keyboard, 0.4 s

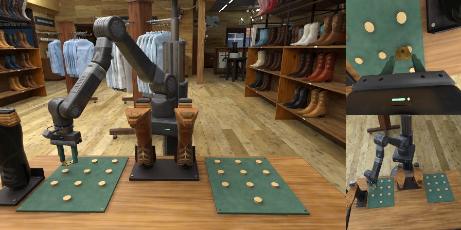R -436 444 867, 0 100 0, -99 0 17, 47. Base. Camera 1209, 0 28 96, 100 1 0

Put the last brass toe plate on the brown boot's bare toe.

> d47 r70 s31 q2 x10
